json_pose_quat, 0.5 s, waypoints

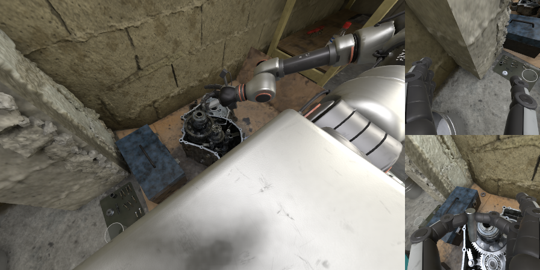R 453 -311 481, 70 55 -46, 52 -83 -19, 9, tips 0 -16 129, 23 78 145, 0 10 131, -23 87 142. L 472 580 503, 59 -54 -60, -79 -55 -27, 126, tips 0 76 145, 23 -74 147, 0 -74 147, -23 -74 147. Base. Camera 105 -42 923, 42 -32 -85, -61 -79 0
{"right": {"position": [0.453, -0.311, 0.481], "rotation": [0.223, -0.832, -0.188, -0.472], "gripper": 0.009, "thumb": [0.000, -0.016, 0.129], "index": [0.023, 0.078, 0.145], "middle": [0.000, 0.010, 0.131], "ring": [-0.023, 0.087, 0.142]}, "left": {"position": [0.472, 0.580, 0.503], "rotation": [0.087, 0.764, -0.466, 0.438], "gripper": 0.126, "thumb": [0.000, 0.076, 0.145], "index": [0.023, -0.074, 0.147], "middle": [0.000, -0.074, 0.147], "ring": [-0.023, -0.074, 0.147]}, "base": [0.000, 0.000, 0.000]}

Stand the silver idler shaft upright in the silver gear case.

{"right": {"position": [0.392, -0.391, 0.441], "rotation": [0.284, -0.773, -0.226, -0.520], "gripper": 0.000, "thumb": [0.000, 0.001, 0.116], "index": [0.023, 0.077, 0.145], "middle": [0.000, -0.016, 0.109], "ring": [-0.023, 0.088, 0.141]}}
